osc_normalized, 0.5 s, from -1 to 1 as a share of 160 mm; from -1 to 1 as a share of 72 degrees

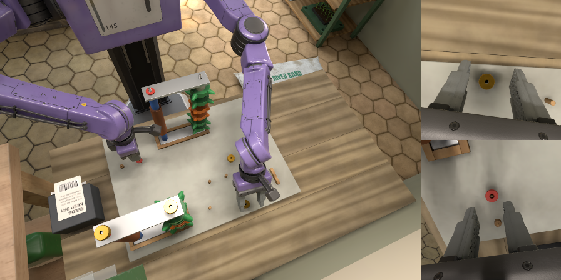R 468 -139 97, 0 0 -100, 100 -8 0, 33. L 759 124 89, 49 -9 -87, -17 -99 0, 51. Base. Camera 785 -66 786, -34 22 -91, 42 91 6

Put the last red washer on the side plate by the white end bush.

[0.002, -0.002, -0.049, 0.000, 0.000, 0.005, 0.31, 0.000, 0.000, 0.000, 0.000, 0.000, 0.000, -0.09, 0.000, 0.000, 0.000]
